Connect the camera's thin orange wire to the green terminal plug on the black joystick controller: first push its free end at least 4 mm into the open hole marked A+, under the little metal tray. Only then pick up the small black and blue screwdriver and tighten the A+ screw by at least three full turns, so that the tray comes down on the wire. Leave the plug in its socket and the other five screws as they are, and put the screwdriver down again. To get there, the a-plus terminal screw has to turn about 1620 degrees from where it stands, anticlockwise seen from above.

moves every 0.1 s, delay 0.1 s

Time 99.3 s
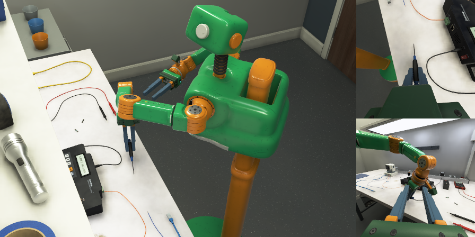C542 R483795600436511424424509565035e564769666 L467833567509590458402500478013e471760546

L500514503
L500510502
L500507501
L500504500
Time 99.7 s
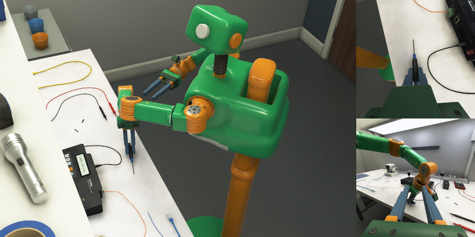C542 R483795600436511424424509565035e564769666 L467838568509590458402500478013e472763548

L500501499501500500500
hold
hold
L501500499500500500510
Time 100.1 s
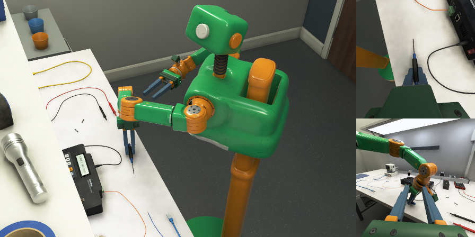C542 R483795600436511424424509565035e564769666 L467838568509591459402500478013e472763548

L501500499500500500504
hold
L501500499500500500504
hold
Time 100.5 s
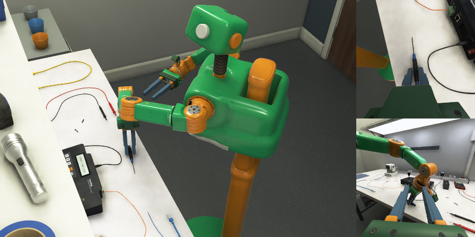C542 R483795600436511424424509565035e564769666 L467838568509591459402500478023e472763548

hold
hold
L500497499
L500493500500500500506
L500487502
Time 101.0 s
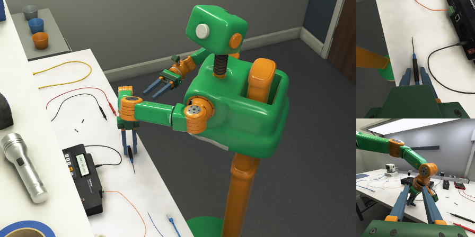C542 R483795600436511424424509565035e564769666 L467838568509591458402500478031e472763548

L500482503500500500505
L499474503
L499466504500500500504
L499460504
